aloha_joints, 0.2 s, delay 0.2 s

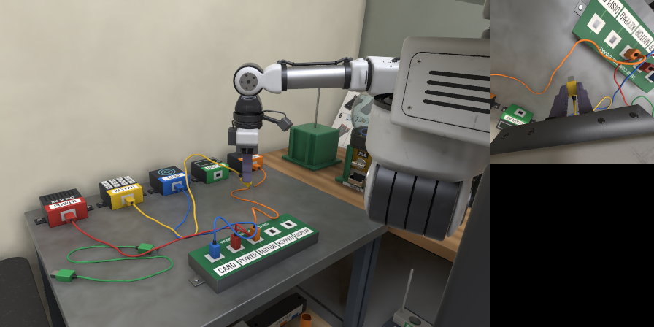R joints 71 105 -87 119 104 -86 -1, 654 -74 964, -1 -1 -100, -75 66 0, 18. Torso joints 630. Base. Camera 74 409 1286, 72 -59 -36, -62 -78 3
[1.231, 1.832, -1.513, 2.069, 1.823, -1.508, -0.009, 0.16, 0.630, 0.000, 0.000, 0.000]

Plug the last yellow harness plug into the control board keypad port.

[1.539, 1.516, -1.342, 2.240, 1.936, -1.381, -0.578, 0.00, 0.632, 0.000, 0.000, 0.000]
